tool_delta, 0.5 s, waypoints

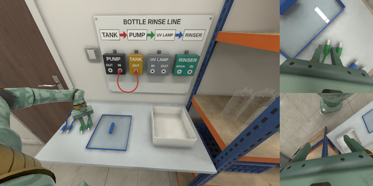R 257 114 46, 0 100 0, -88 0 48, 110. L -340 526 396, 18 93 -32, -87 0 -50, 30. Base. Head 29 34. Camera 1388, 0 57 82, 100 0 0

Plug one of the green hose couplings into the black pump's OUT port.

R500500500 L500501501500500500470 B500500500 E499500
